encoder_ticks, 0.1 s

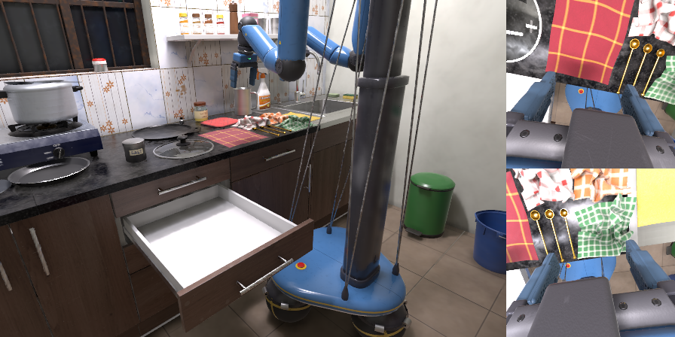R joints -13 -3 126 -3 -111 12, 425 -149 1047, 22 0 -98, -1 -100 0, 94. L joints -12 -3 126 -3 -111 11, 425 152 1047, 21 0 -98, 1 -100 0, 94. Torso joints 825. Base. Camera -603 995 1182, 70 -60 -37, -66 -75 -4
1903,2010,3484,2014,790,2181,94,1908,2011,3483,2015,787,2179,94,825,0,0,2048

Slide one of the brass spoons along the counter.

1902,2007,3488,2013,790,2182,94,1907,2008,3487,2015,787,2179,94,825,10,2,2049
